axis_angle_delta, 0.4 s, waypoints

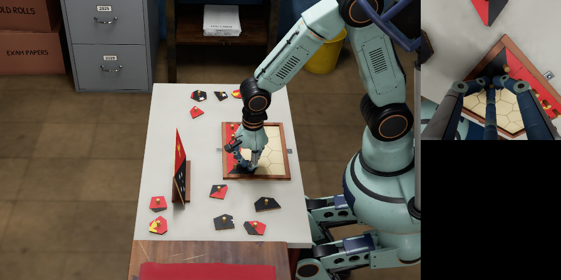R 359 37 27, 0 0 -100, 23 -97 0, 8, tips 0 -10 147, 11 6 147, -11 7 147. Base. Camera 486 1253 1178, -1 -75 -66, -100 0 1

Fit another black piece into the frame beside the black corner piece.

position: 0.0 0.0 -0.1; rotation: -0.07 0.98 -0.19 0.1; gripper: 2.0; thumb: 0.0 -0.9 0.0; index: 0.5 0.3 0.0; middle: -0.3 0.2 0.0
base: 0.0 0.0 0.0
